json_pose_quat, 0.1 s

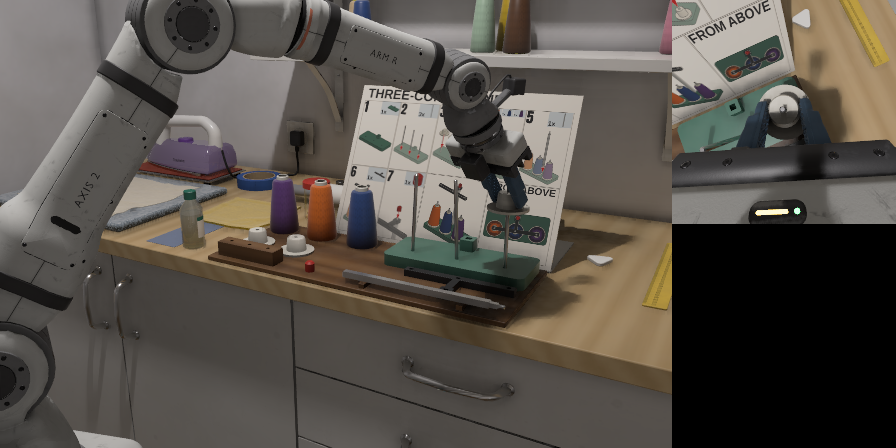R 559 -516 147, 46 -34 -82, -59 -81 0, 34. Camera -449 -511 421, 92 24 -31, 25 -97 -1
{"arm": {"position": [0.559, -0.516, 0.147], "rotation": [0.095, 0.906, -0.297, 0.284], "gripper": 0.034}}

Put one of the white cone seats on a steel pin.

{"arm": {"position": [0.559, -0.517, 0.117], "rotation": [0.095, 0.906, -0.297, 0.285], "gripper": 0.000}}
